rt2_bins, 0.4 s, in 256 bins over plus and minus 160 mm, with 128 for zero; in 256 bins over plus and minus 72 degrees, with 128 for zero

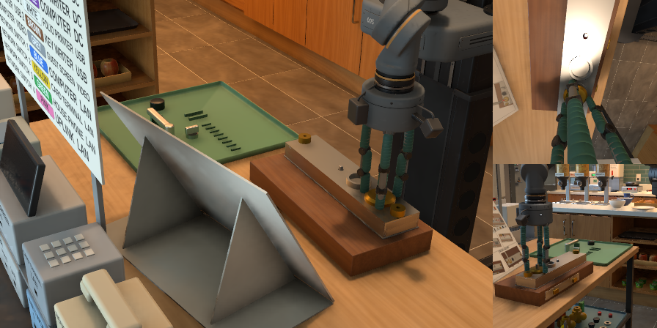R 483 425 915, 1 0 -100, -66 -75 -1, 49. Camera 1228 1229 1567, -44 -75 -49, -86 50 1

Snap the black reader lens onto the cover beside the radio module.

0 128 128 129 128 128 128 127
